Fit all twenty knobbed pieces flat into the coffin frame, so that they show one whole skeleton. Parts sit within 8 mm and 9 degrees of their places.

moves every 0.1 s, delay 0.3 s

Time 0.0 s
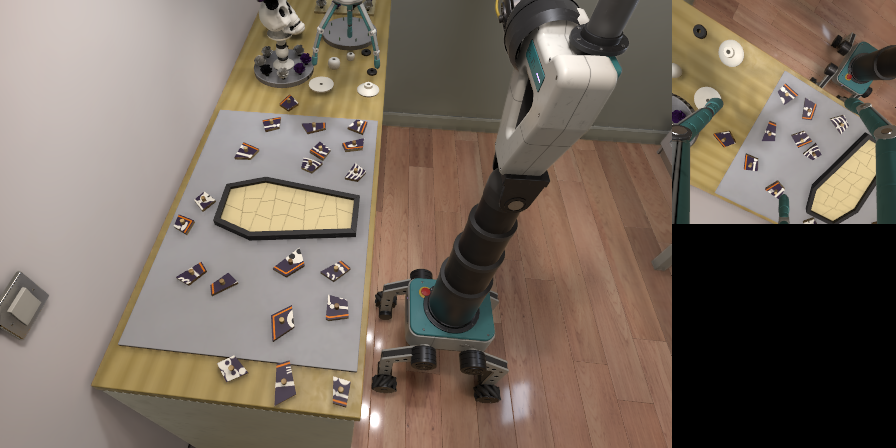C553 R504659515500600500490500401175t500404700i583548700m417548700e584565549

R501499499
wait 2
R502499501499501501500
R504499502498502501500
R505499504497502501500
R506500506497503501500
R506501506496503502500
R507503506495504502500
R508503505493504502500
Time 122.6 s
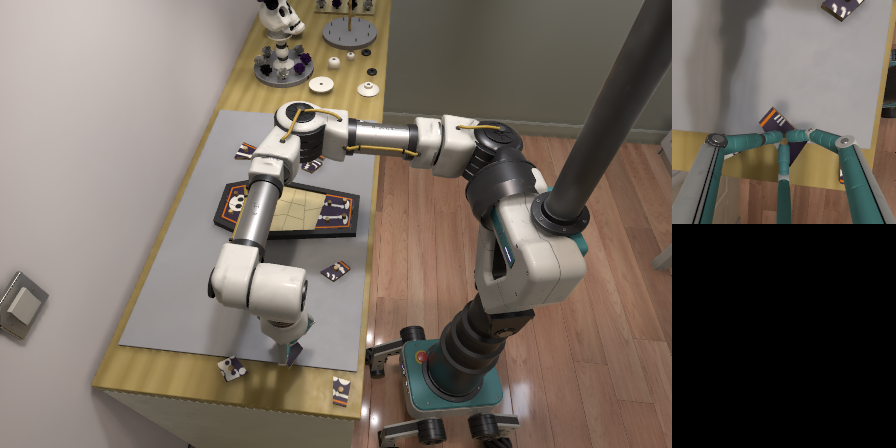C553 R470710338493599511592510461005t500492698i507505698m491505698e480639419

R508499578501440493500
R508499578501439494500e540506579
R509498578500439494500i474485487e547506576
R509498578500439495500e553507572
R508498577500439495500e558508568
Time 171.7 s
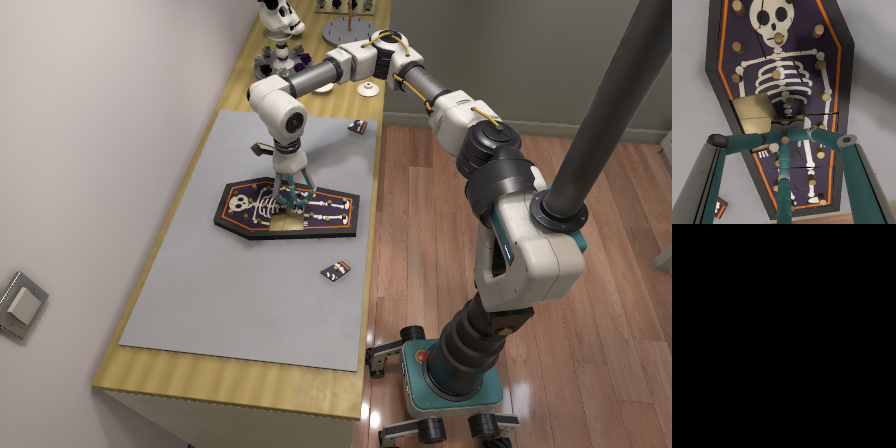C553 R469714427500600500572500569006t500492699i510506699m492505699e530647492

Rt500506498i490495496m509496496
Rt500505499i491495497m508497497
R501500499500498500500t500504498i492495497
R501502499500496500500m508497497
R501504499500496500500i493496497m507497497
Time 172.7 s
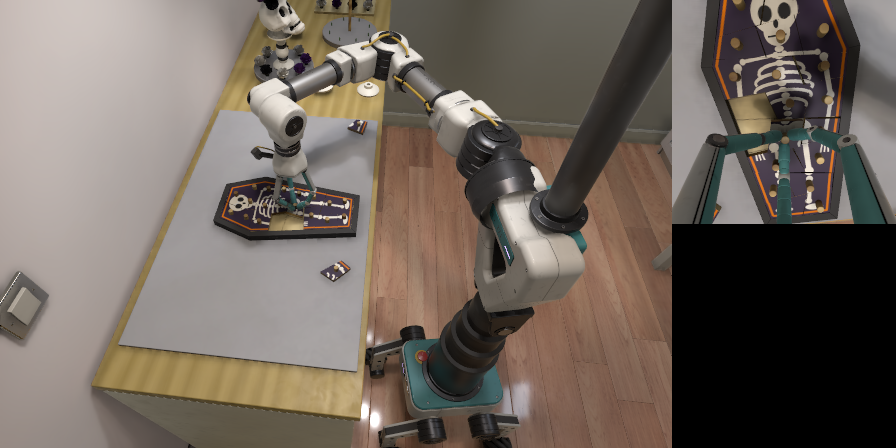C553 R469716427500600500570500572007t500491699i510506699m492505699e530648492

Rt500509497i485491494m514493494
Ri486492494m513494494
Rt500508497
Rm513494495
hold
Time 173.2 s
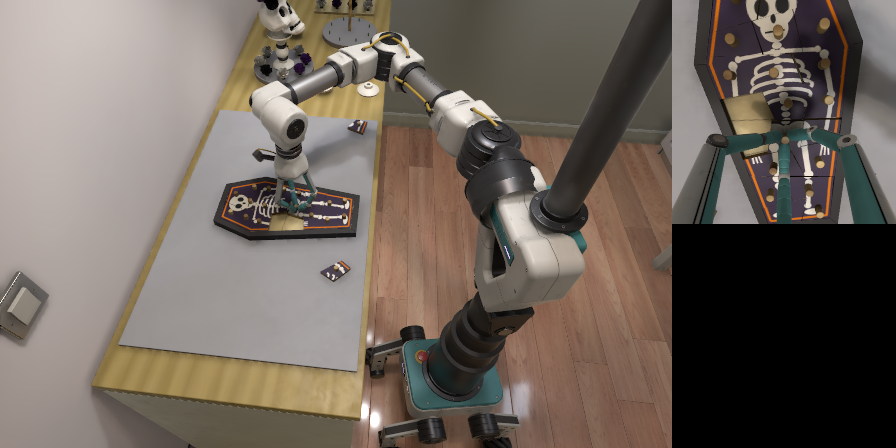C553 R469718428500600500570500572006t500492699i510506699m492505699e531648492

Rt500507498i488493495m511495496
Rt500502500i496498499m504498499
R501498499t500499500i501500500m499500500
R501497499t500499500i501501500m499501500
R501496499t500498500i502501500m499501500
R501493499t500498500i502501500m498501500
R502490500t500494500i505503500m495503500
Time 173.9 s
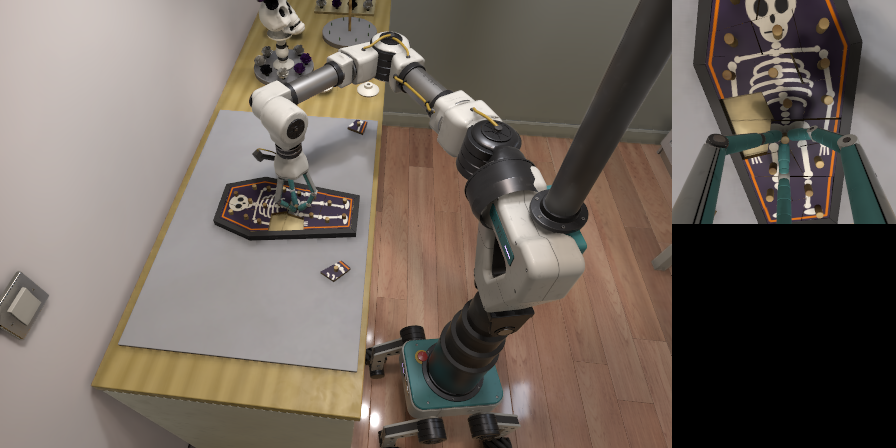C553 R469718428500600500570500572008t500490699i511506699m491505699e531648492

R505486506500498500500t500493500m494504500
R509484514500495500500m495503500
R516486527500491500500t500497500
R522491540500488500500
R530495554500484500500m499500500
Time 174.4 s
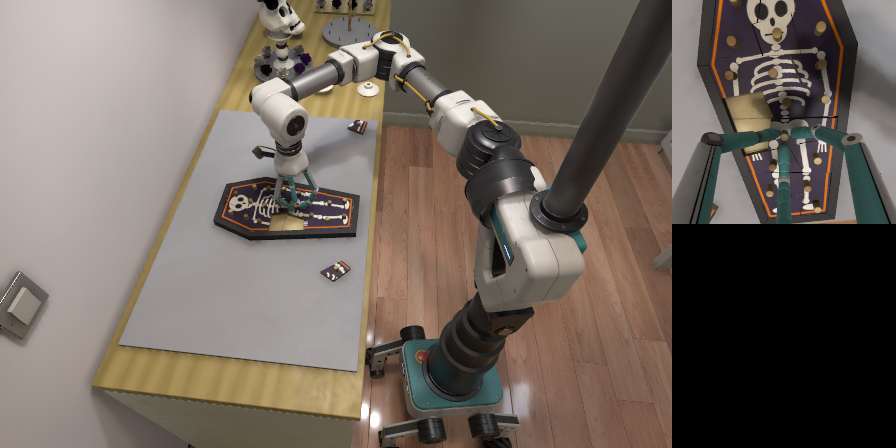C553 R469716429500600500569500572020t500484699i516509699m486508699e531648492

R535498564500481500500
R537498570500480500500
R538499571500479500500
R538499572501479500500
R538499571501478500500e565506503
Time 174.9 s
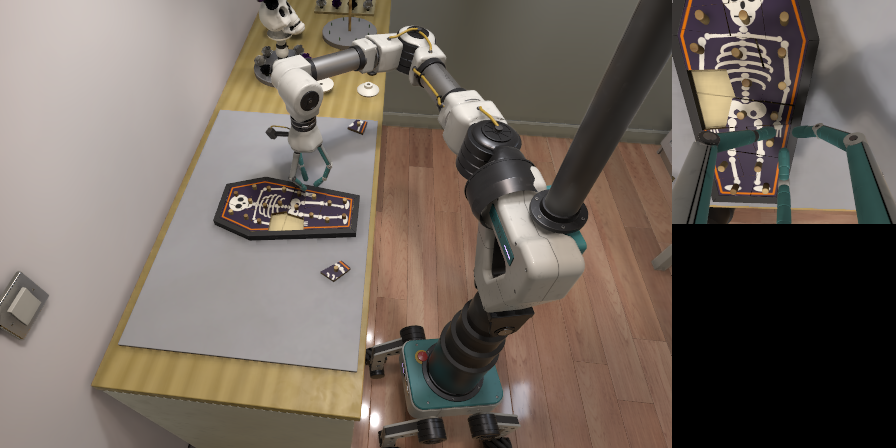C553 R479712447500600500555501584025t500481699i517510699m483510699e550649500

R539498572501478499500e560508499
R538498571500478499500e554508496
R539499571501478499500e550506494
R538499570501479500500e544505493
R535499565501480500500e537504493
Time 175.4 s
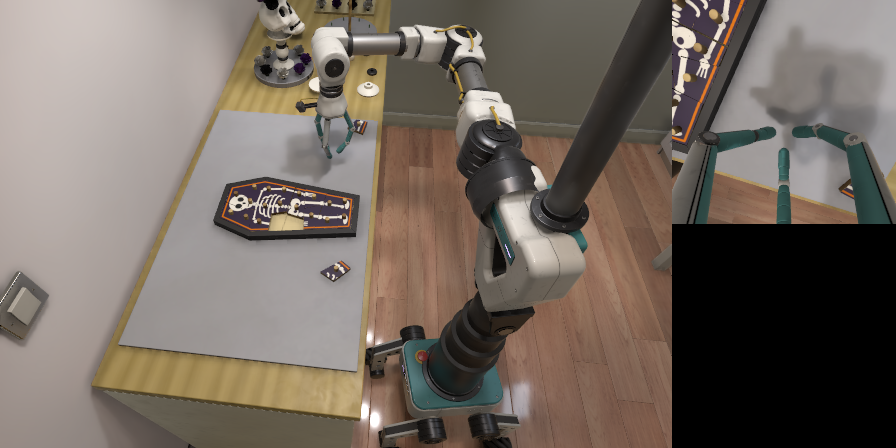C553 R495712478499600500526501597026t500481699i517510699m483510699e580651503

R531500558501483500500e527503494
R525506545501486500500
R518510532501490500500
R511512517
R505510508501497500500
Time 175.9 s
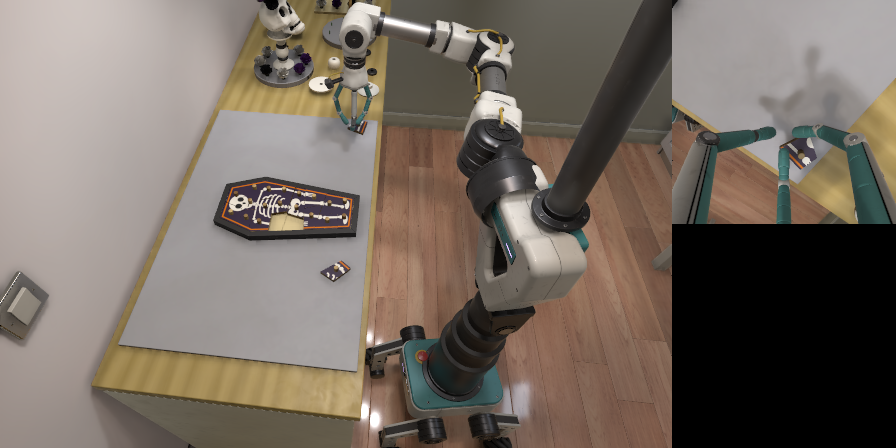C553 R510712508500600499496501600026t500481699i517510699m483510699e599653500

R501506501
hold
R501500498500500500500
R501499499
hold
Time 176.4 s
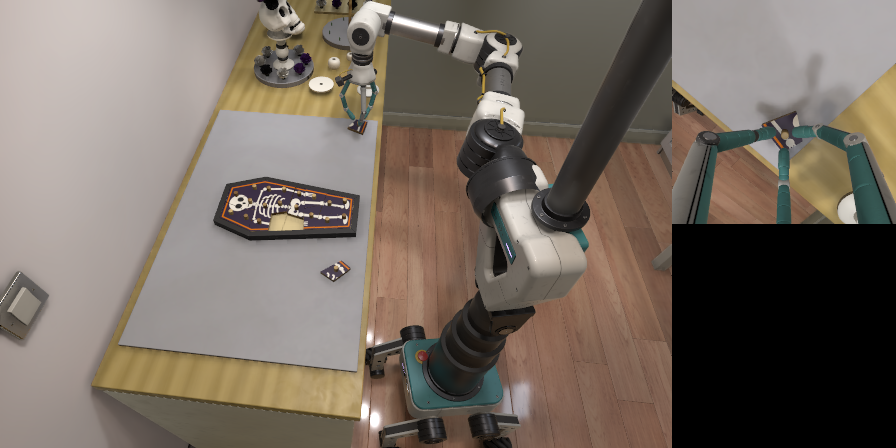C553 R515717517500600500487500599026t500481699i517510699m483510699e603653499

Rt500502500i498499500m502499500
R500502499t500504500i496498500m504498500
R501507500m504498500
R501509500t500504500i496498500m504498500
R501508500t500504500i496498500m504498500
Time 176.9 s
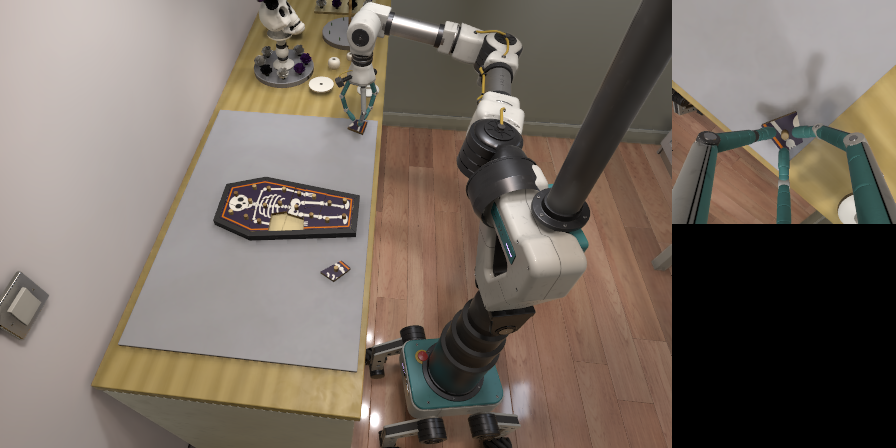C553 R515717517500600500487500599024t500482699i516509699m484509699e603653499

R501505499t500504500i496498500m504498500
Ri496498499m504498499
Rt500513495i483490492m518490492
Rt500522491i473484486m528484486
R501498499t500521491m527484486
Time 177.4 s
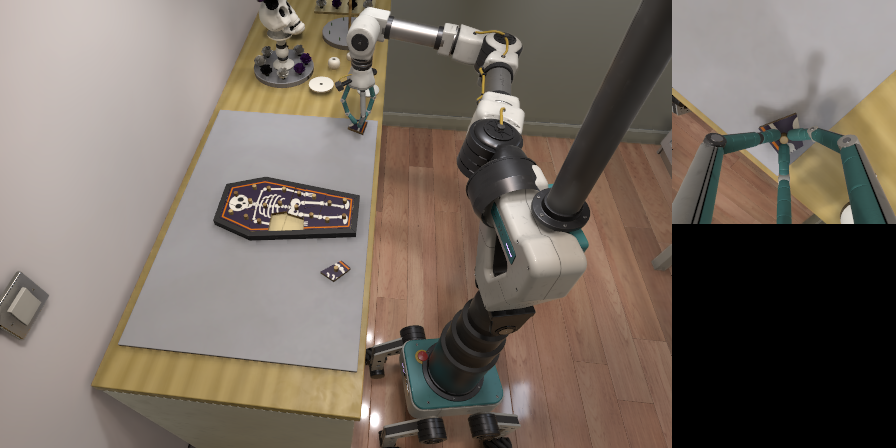C553 R515721517500600500487500599010t500489699i510506699m490506699e603653499

R501496499t500521491i473484486m527483486
R501493499i473483486m528483485
R500490498t500522491i472483485e496502501
R499483495500501500500i471482485m529482484e496503501
R496476490500503500500
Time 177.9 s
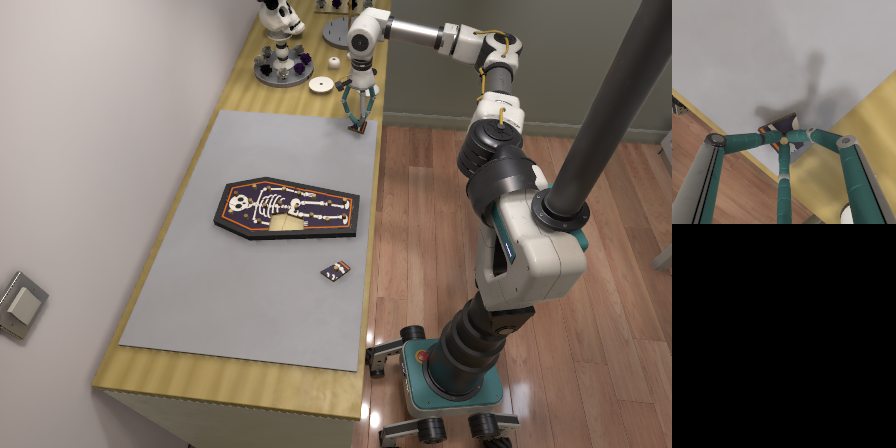C553 R515720517500600500487500599005t500491698i508505698m492505698e603653499

R491473479500507500500
R485476466500512500500
R478483451500517500500
R472491439500521500500e470499507
R468495431500524500500i472483486e464500507
